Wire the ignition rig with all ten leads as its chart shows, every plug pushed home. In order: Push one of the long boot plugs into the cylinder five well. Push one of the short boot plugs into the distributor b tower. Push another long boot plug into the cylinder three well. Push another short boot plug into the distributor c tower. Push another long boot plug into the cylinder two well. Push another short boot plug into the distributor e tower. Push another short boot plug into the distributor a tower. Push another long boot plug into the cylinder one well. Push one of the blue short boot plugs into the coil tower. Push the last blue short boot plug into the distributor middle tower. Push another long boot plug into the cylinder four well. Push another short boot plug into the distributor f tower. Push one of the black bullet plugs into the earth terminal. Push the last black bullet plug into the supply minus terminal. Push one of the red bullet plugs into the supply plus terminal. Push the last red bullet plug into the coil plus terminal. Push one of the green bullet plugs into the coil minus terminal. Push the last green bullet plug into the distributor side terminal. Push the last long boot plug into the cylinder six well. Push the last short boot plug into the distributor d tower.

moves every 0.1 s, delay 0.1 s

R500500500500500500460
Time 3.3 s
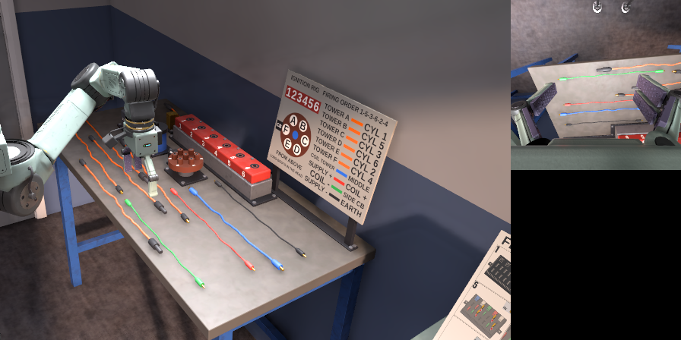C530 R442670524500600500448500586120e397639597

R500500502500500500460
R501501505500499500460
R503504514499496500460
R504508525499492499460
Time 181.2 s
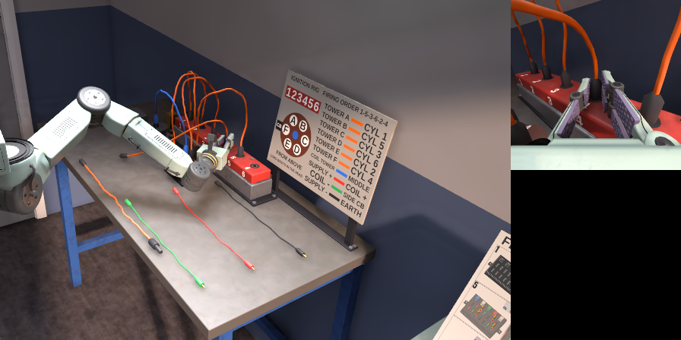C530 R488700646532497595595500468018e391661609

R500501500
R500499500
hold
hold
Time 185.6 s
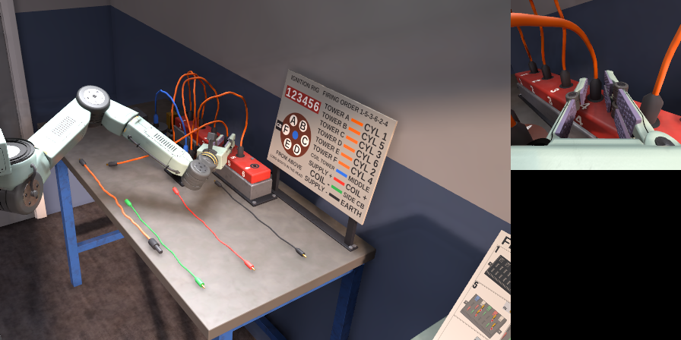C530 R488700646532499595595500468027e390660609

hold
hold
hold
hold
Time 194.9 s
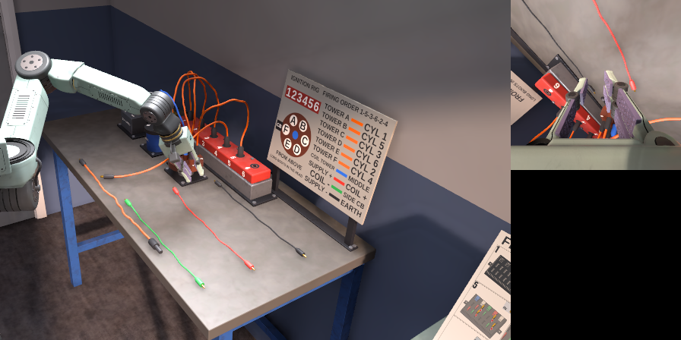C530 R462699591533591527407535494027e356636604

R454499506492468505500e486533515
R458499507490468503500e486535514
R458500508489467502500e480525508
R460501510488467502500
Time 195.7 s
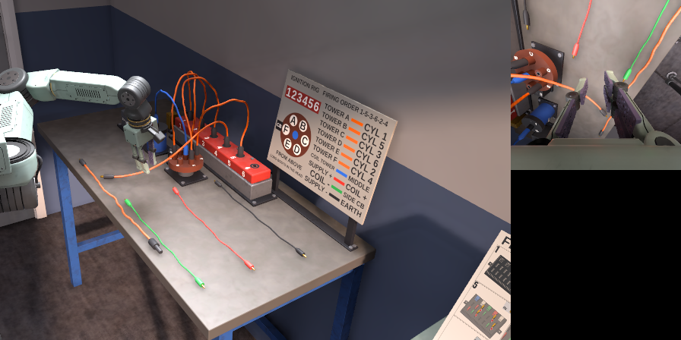C530 R428698599506599515452516414027e336650606

R466503517489467502500
R465504519490469502500
R462506523491472502500e467502486
R455512530494482501500e461504481
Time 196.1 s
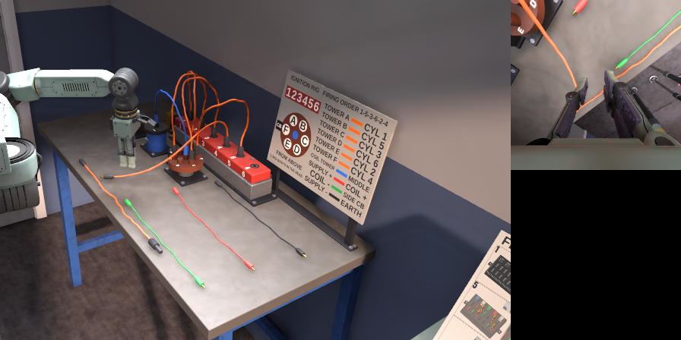C530 R413699606500600502493502400027e324651601

R450517536
R452524536
R461528532
R475528522
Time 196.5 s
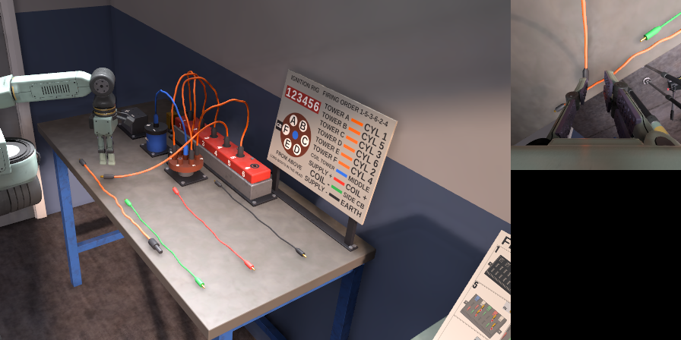C530 R394708620501600499500499400027e308658593

R488522512
R496515504
R500509501
hold
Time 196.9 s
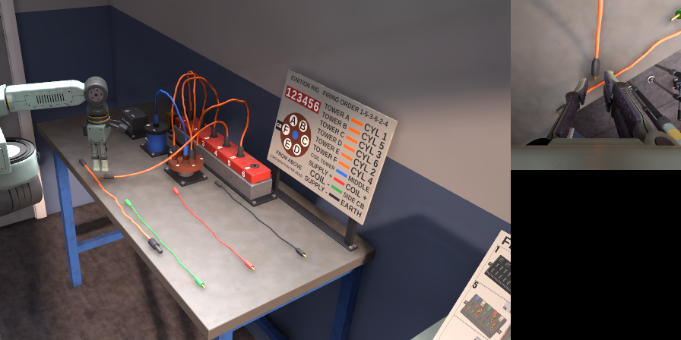C530 R391716623500600499500499400027e306662592

hold
R500500500
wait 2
R506506500500503500497
R512512499500505500500
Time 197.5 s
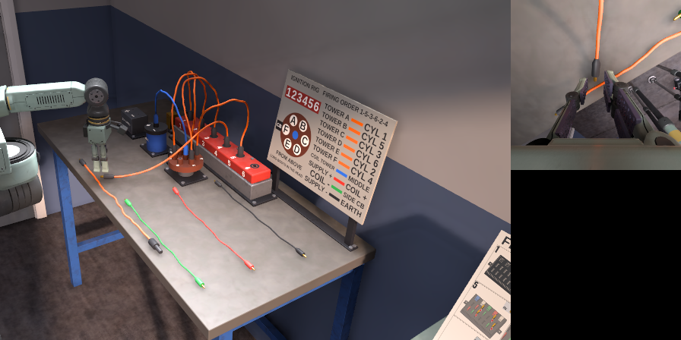C530 R391716623500600500499500400027e307663593

R515517499500505500500
R513518499501503500500
R509516499
R504511500
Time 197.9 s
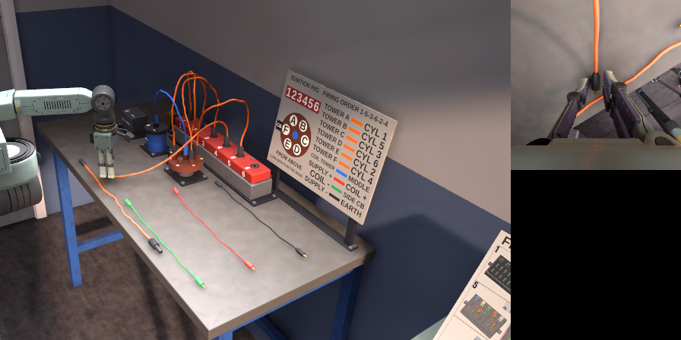C530 R397723623500600500493500400024e310666597

R501505500
hold
hold
hold
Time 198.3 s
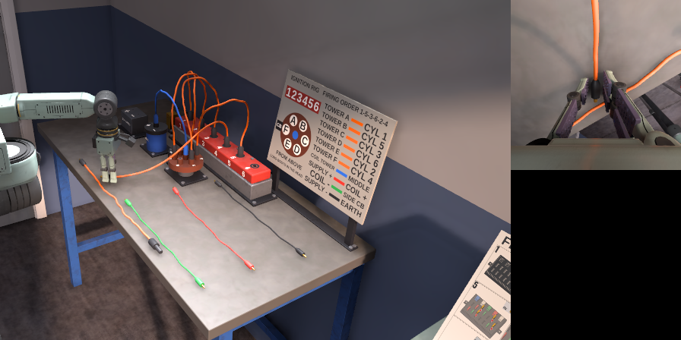C530 R397725623500600500493500400024e310666597

R500500500500500500476
hold
hold
hold
hold
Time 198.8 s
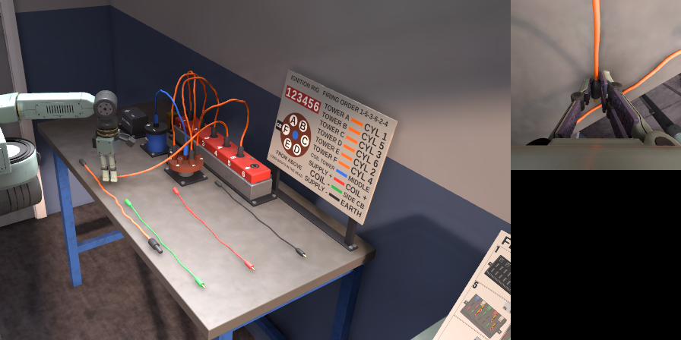C530 R397725623500600500493500400015e310666597

hold
hold
hold
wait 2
R500496500
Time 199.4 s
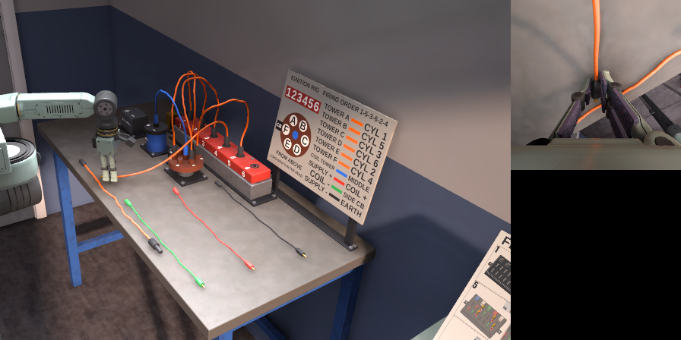C530 R397725623500600500493500400014e310666597

R501491500
R502480500500501500500
R506469500499503500500
R515458502495511502500
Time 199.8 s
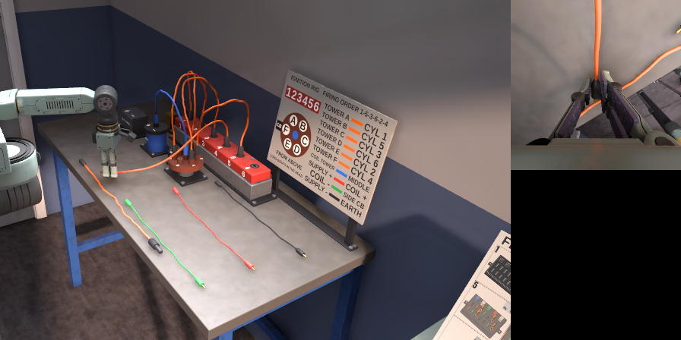C530 R398717623500600500492500400014e312663597

R525453504490518503500
R531455505485521502500e546479519
R531460507481520499500e549481517
R529465509477518496500e547485514
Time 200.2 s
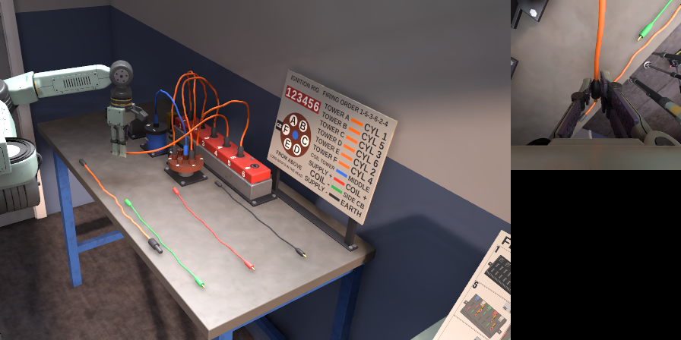C530 R409698625496598481465481408014e329654604

R525472511475515494500e545492512
R522475514475513490500e542496510
R518479516475511487500e539503509
R513483516477508485500e533498505
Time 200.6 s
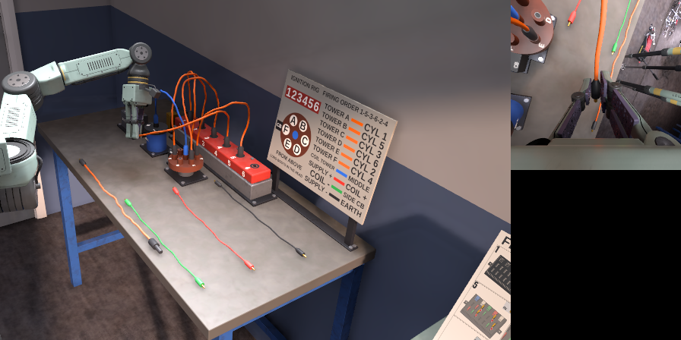C530 R419687631503585447444458429014e347653609

R510487516480505484500e529485499
R508488518484502481500e522483496
R506489520488499478500e517487497
R504493523491495474500e500505501
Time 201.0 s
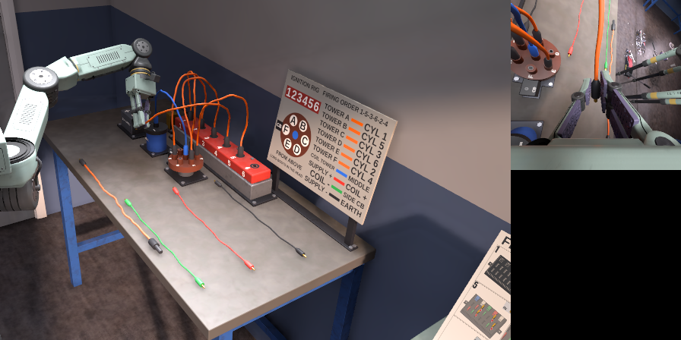C530 R422682638521566428429460442014e357647609

R503496524494491470500
R502501523496487468500
R502505522497484469500
R505510518497480472500
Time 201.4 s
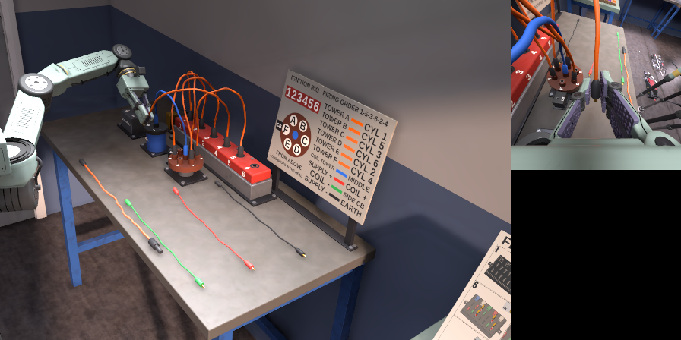C530 R423682648557546432428488432014e346657610

R508515514497478475500e446528492
R512520508494477479500
R518525503492478482500
R530528494492483487500
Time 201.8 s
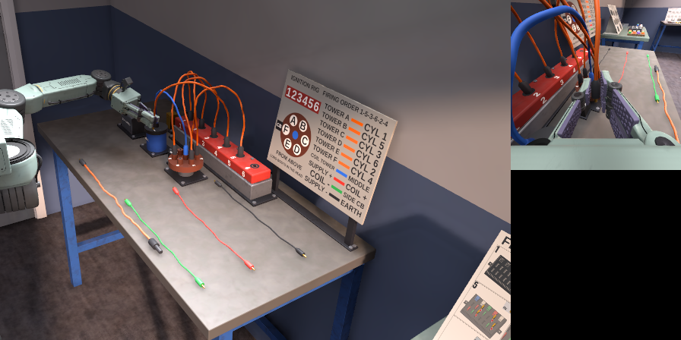C530 R428689652586519452451502413014e326670606

R539527487494489492500
R540518483496495497500e503516504
R533510484e509504504
R524504487500500500500
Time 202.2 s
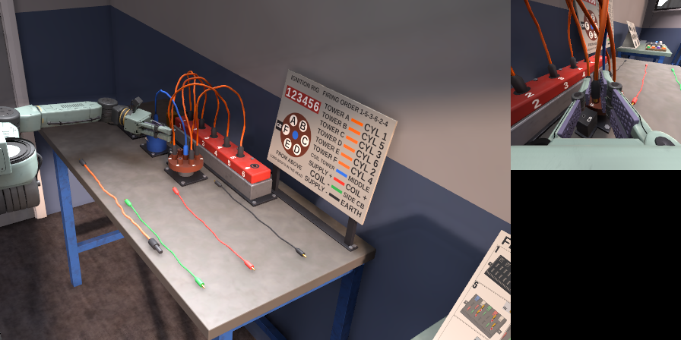C530 R443697647591510460460500408014e326678607

R515503492
R509501496
R505501497
R503501498
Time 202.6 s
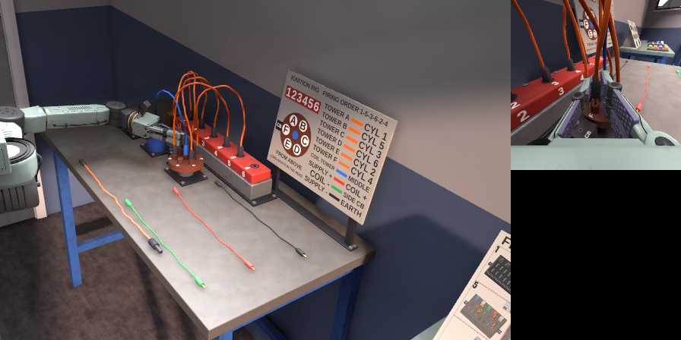C530 R448698645591510460460500408014e328679608

hold
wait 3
R500501500
R500503501
R500506501
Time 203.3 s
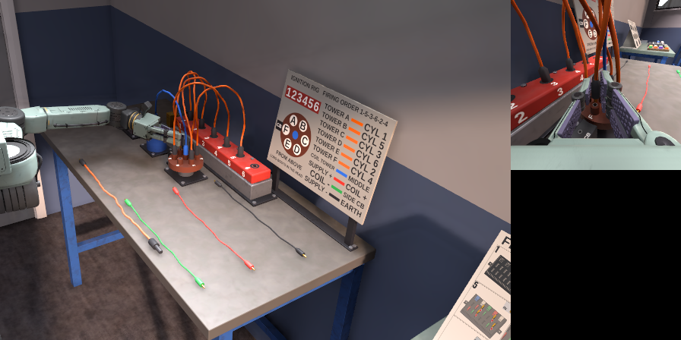C530 R448699645591510460460500408014e328679608

R500507500
R500507500
R500506500
R500505500
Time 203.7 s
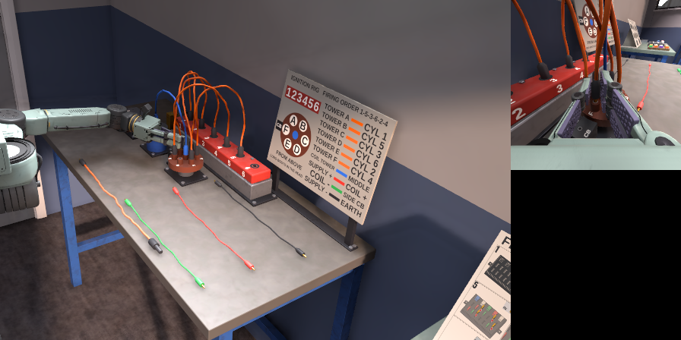C530 R448701645591509460460500408014e328681608

R500504500
hold
hold
R500507500
R500511500
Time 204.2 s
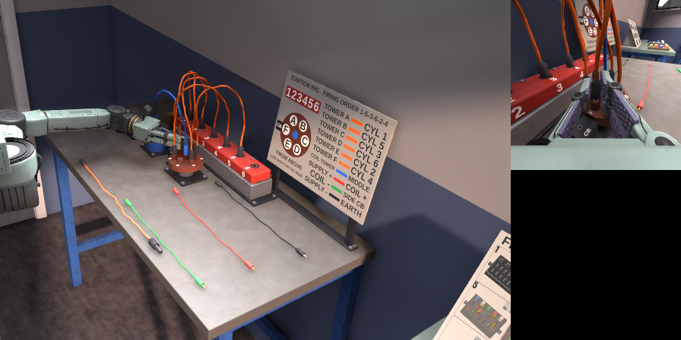C530 R448702645591509460460500408014e328682608

R500513500
R500515500
R500514500
hold
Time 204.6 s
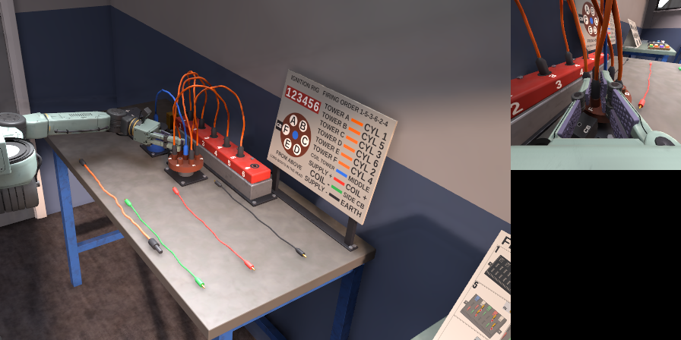C530 R448704645591508460460500408014e328684608

hold
R501507500
R501502500
R500500500
R500498500
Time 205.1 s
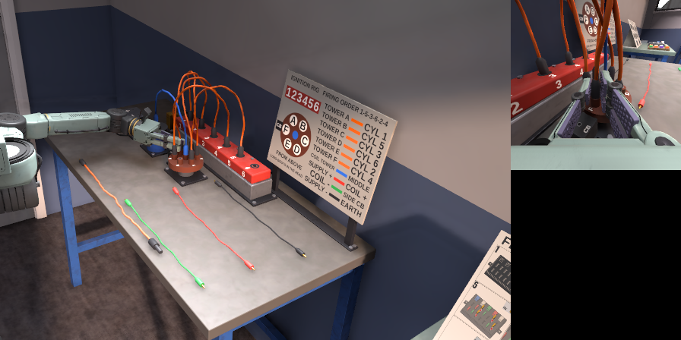C530 R448704645591509460460500408014e328683608

hold
hold
R500499500500500500510
R500499500500500500509
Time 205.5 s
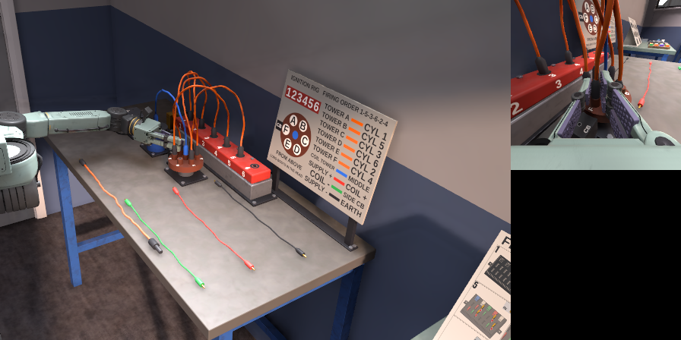C530 R448704645591510460460500408015e328683608

hold
hold
hold
hold
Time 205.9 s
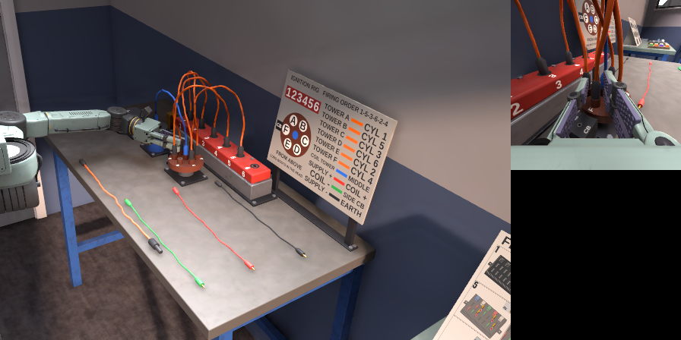C530 R448703645591510460460500408024e328682608

hold
hold
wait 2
R498498501
R494495502
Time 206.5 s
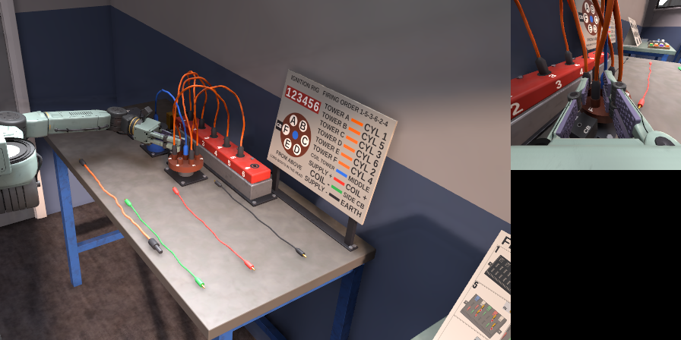C530 R448703645591510460460500408023e328682608

R486492507e493492497
R476491509e489492496
R465491505e479492490
R462490497500498500500e469493485
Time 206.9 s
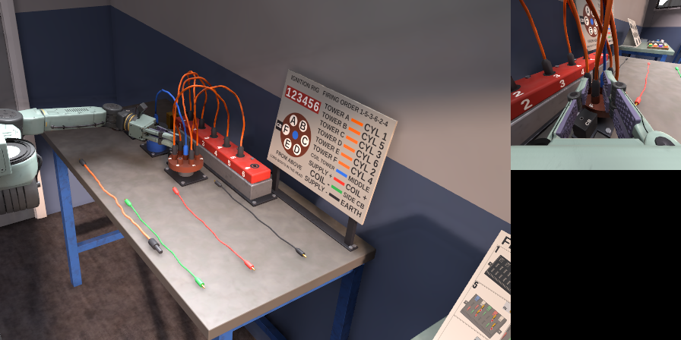C530 R441700648591510460460500408023e323679606

R474492485499492501500
R493495474498485503500
R505497468497481504500e461482471
R508497468497480504500
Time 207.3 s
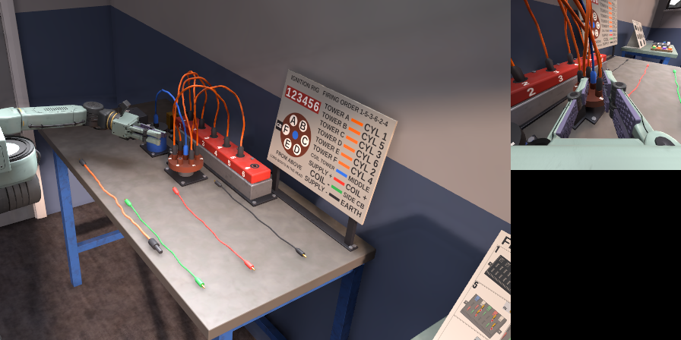C530 R433697640596512474474497403023e306674594

R511498468496480503500
R512496470496481502500
R514497471495481502500
R515497472493481502500
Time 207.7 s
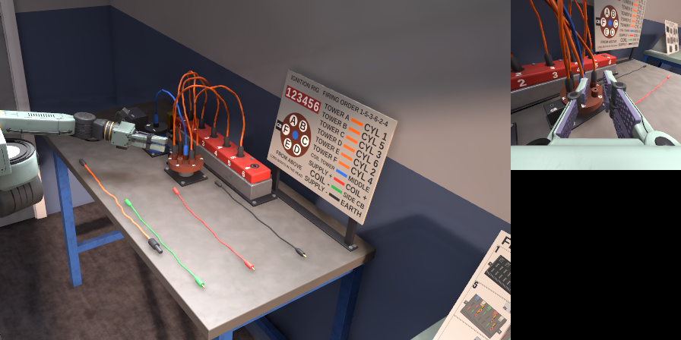C530 R438696627599515502503491400023e297670586

R517497474492482502500
R520497475491483502500
R524497476490484503500
R527498478488485504500e533488526
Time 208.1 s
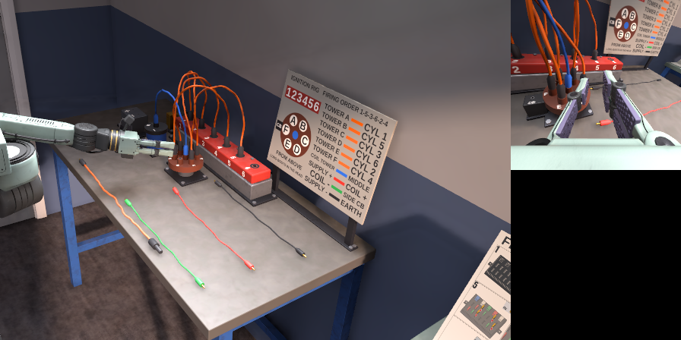C530 R446695616595520525529479406023e301667589

R533501481484486507500e547474531
R537506485481487510500e559460530
R539509490480490511500e563453523
R536511495479492511500e557465516
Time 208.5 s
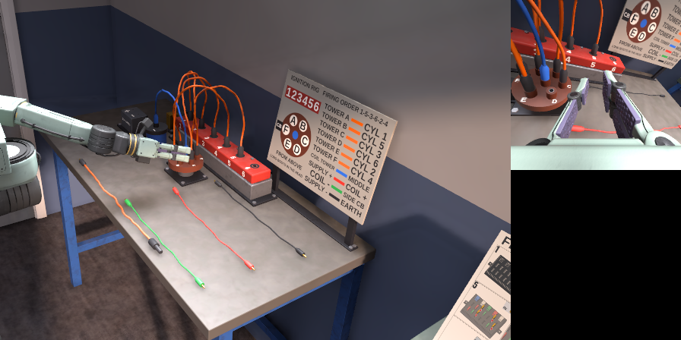C530 R460696609586537536549463421023e323653601

R532512499478493509500e546488515
R530513500478493508500e540505516
R525512499481495507500e532507512
R519510498485496505500e526502507
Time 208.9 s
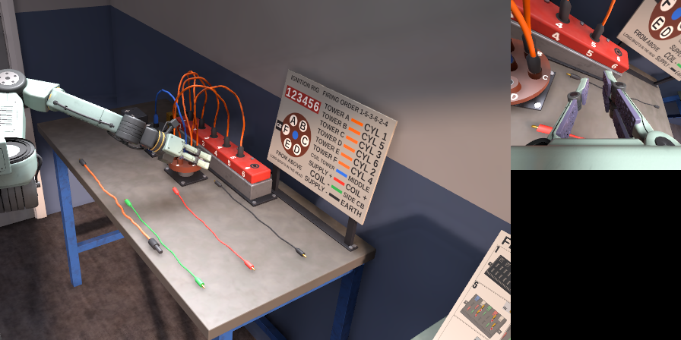C530 R474701609577557529561448441023e340651607

R514506498491497502500
R509504498497499501500
R505502499
hold
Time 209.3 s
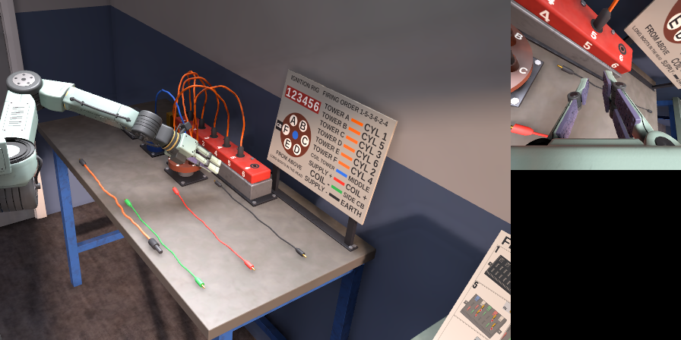C530 R479704608574563525565444449023e346652609

R500500500
hold
hold
B501495500
B502486500
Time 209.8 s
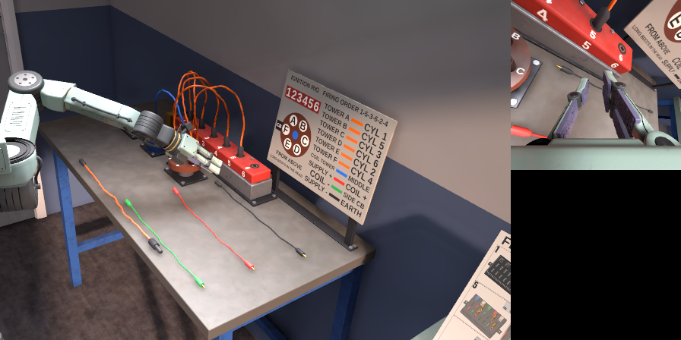C530 R479704608574563525565444449023e346652608

B503476500
B504469500
B505465500
B505466500
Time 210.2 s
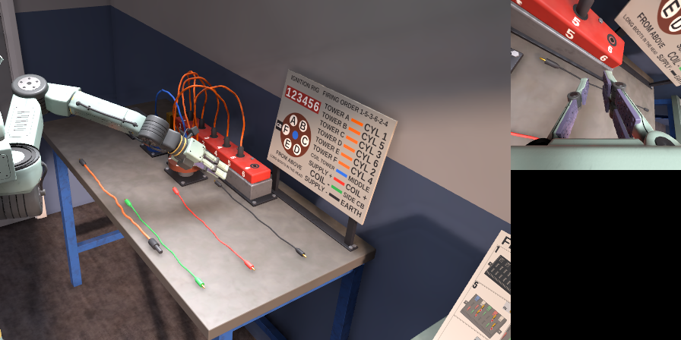C530 R487704598574563525565444448023e354652599

B505470500
B504477500
B502487500
hold
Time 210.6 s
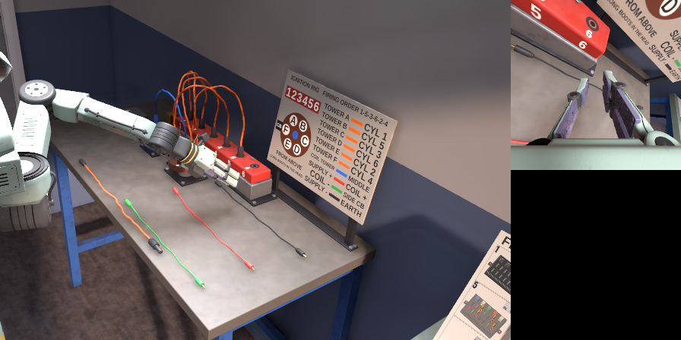C530 R494704590574563525565444448023e360652591

hold
hold
hold
hold
